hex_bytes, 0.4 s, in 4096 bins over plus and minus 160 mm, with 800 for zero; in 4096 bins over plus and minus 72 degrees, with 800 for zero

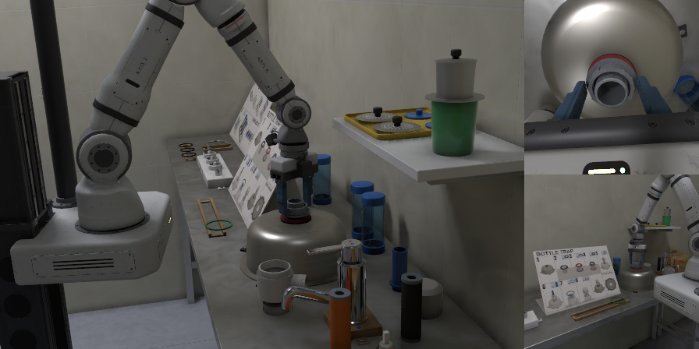R 55 504 1460, -1 100 0, 77 1 64, 67. Base. Camera 1450, -1 28 96, 100 5 0

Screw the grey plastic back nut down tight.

8017FE7F88018007F9934800800800
